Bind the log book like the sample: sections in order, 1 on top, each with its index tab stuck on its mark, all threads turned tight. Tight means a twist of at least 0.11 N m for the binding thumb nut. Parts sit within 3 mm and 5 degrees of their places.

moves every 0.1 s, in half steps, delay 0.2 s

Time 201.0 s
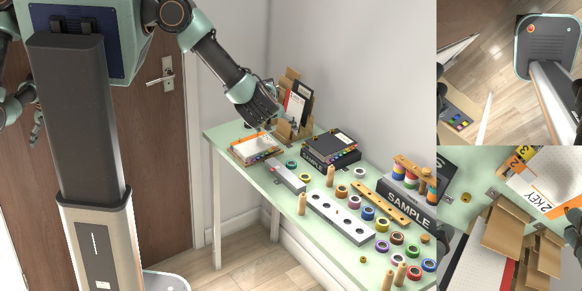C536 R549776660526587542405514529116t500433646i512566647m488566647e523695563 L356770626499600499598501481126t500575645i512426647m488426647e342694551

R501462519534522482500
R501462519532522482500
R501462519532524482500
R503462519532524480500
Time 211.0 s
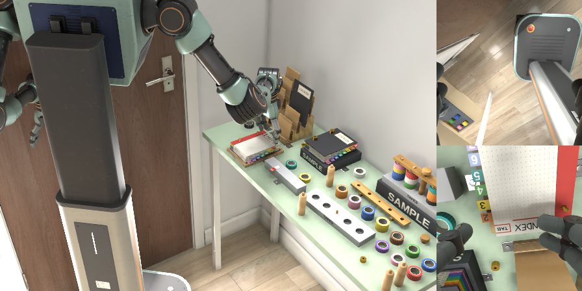C536 R542783657504600504455498590062t500455645i512532633m488536638e518705581 L356770626499600499598501481126t500575645i512426647m488426647e342694551

R500496463502510501500t500510490i500488500m500489499
R500498463502510501500t500508494i500495500m500488500
R500500463501510498500t500506498i500495500m500495500
R502500463501508498500t500505500m500495500
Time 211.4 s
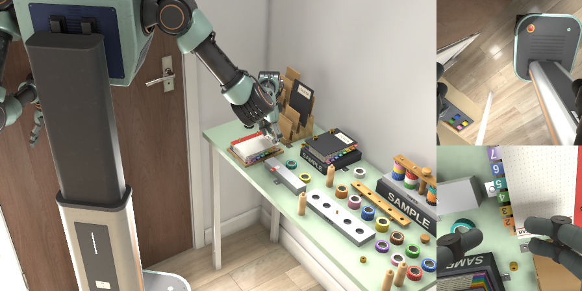C536 R543782649505600505462498592037t500468632i512520631m488524631e521700573 L356770626499600499598501481126t500575645i512426647m488426647e342694551

R502502463501508498500t500505500m500497500
R502504461501510498500t500508500
R500506463502510501500
R500506463502508501500t500506500
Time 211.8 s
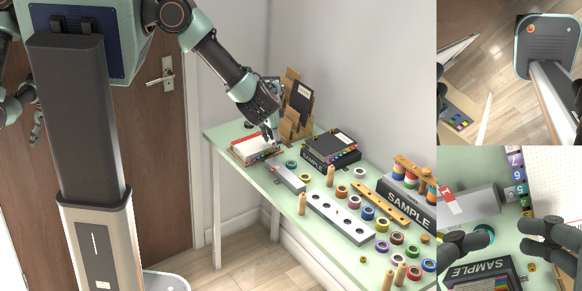C536 R543783641507600505468498595024t500474630i512515631m488517631e525695566 L356770626499600499598501481126t500575645i512426647m488426647e342694551

R500508463501508498500t500505500
R501508465501508498500t500500499i500499499m500499499
R501508465501508498500t500502498i500497498m500497498
R501508465501510498500t500502500i500500499m500499500
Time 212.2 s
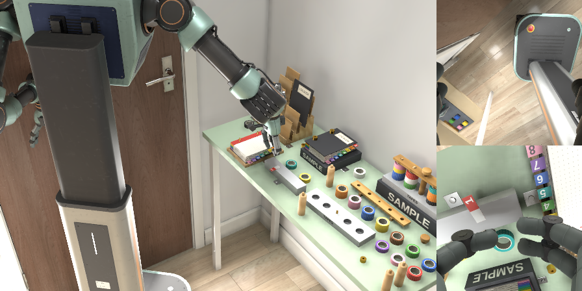C536 R544784633508600505474497597016t500482630i512515631m488515631e527690560 L356770626499600499598501481126t500575645i512426647m488426647e342694551

R501510467500508500500i500501500m500500501
R500512471502506501500m500501501
R500514477502506499500
R498516483
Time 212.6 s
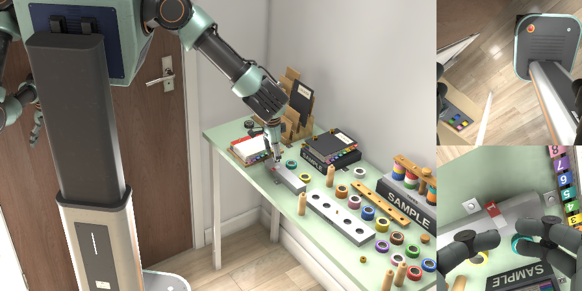C536 R544787626509599505481497598013t500484629i512514630m488514630e528686556 L356770626499600499598501481126t500575645i512426647m488426647e342694551

R498516491500502500500
R499518498
R498516501
R498512501
